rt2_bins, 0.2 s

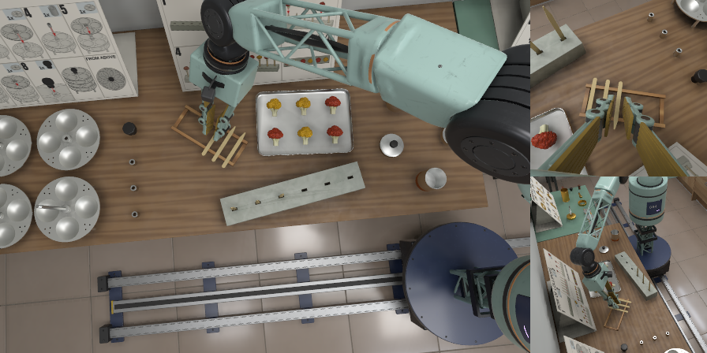R 896 -573 891, 26 34 -91, 80 -60 0, 19. Base. Camera 789 -314 1807, -1 -13 -99, -99 10 0

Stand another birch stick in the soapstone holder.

0 128 128 113 128 128 128 227 128 128 128
